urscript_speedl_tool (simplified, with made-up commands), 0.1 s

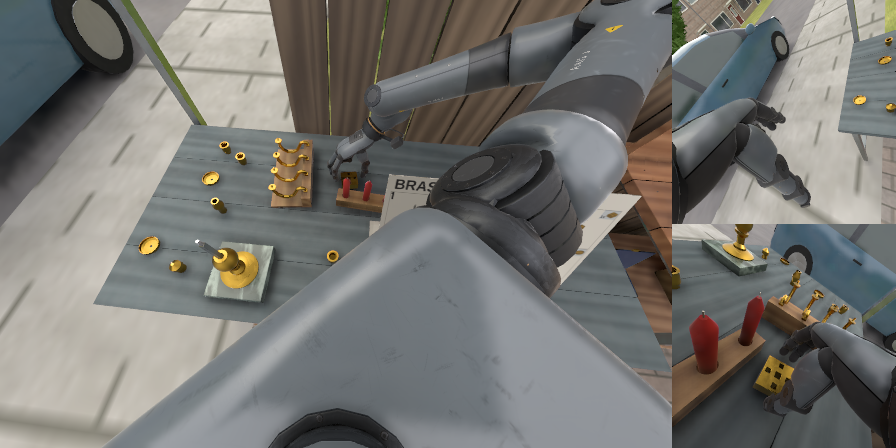R 42 555 439, 2 98 -17, -100 1 -8, 66, tips 17 5 124, 27 88 125, 6 88 125, -13 40 67. L -573 181 -143, 0 100 0, 63 0 -78, 96, tips 17 13 122, 29 -106 123, 6 -107 125, -18 -107 121. Base. Head -39 64. Camera 590, 0 90 44, 100 0 0

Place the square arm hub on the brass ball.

right: speedl(in_tool([0.007, 0.003, 0.063, 0.00, 0.00, 0.00]), a=5)
right: rq_move(78)
right: set_thumb([0.000, 0.000, 0.000])
right: set_index([0.000, 0.000, 0.000])
right: set_middle([0.000, 0.000, 0.000])
right: set_ring([0.000, 0.000, 0.000])
left: speedl(in_tool([0.000, 0.000, 0.000, 0.00, 0.00, 0.00]), a=5)
left: rq_move(0)
left: set_thumb([0.000, 0.000, 0.000])
left: set_index([0.000, 0.000, 0.000])
left: set_middle([0.000, 0.000, 0.000])
left: set_ring([0.000, 0.000, 0.000])
set_base([0.000, 0.000, 0.00])
set_head([0.00, 0.00])
